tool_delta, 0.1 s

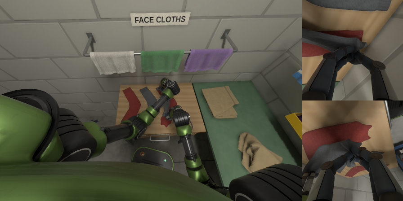R 126 744 303, -29 94 20, -50 3 -87, 0, tips 0 -7 145, 12 5 146, -12 5 146. L 108 750 560, -1 93 37, -46 -33 82, 0, tips 0 9 145, 12 -4 146, -12 -3 146. Base. Head 14 60. Camera 1637, 0 87 50, 100 0 0

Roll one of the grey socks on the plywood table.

R501500500500500500500t500525484i500480489m500480490 L499500500500500500501t500472484i500521488m500521488 B486551500
